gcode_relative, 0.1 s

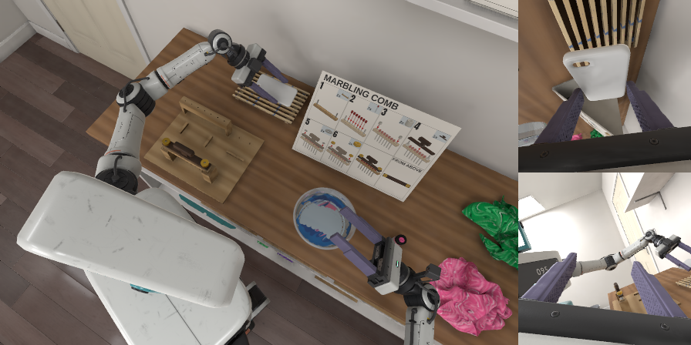R 401 -155 290, -16 94 30, 81 30 -50, 88. L 637 310 136, 45 -56 -69, 89 34 30, 69. Base. Camera 145 -154 993, 26 29 -92, 75 -66 0

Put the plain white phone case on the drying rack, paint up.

T2 G91 G1 X9.9 Y14.7 Z-15.3 A-3.0 B2.9 C6.2 S66.5
